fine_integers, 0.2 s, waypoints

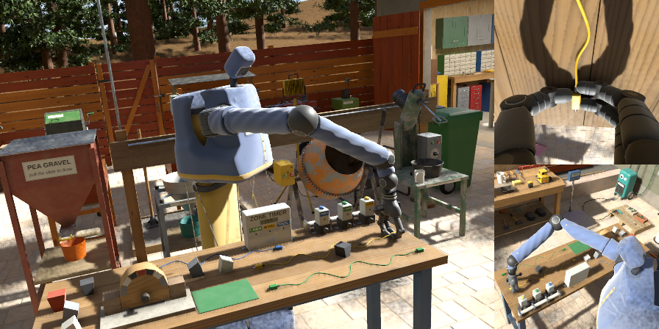R 884 -95 3, 4 5 -100, -76 66 0, 7, tips 0 -18 158, 15 9 159, -15 15 159. Base. Camera 1323 -1892 852, -53 81 -25, 85 52 -9
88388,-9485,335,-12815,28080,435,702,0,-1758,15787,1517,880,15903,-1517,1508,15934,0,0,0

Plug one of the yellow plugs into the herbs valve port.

88434,-9454,1665,-13186,27918,469,0,0,236,14578,1517,-624,15007,-1517,-113,15066,11,-3,0
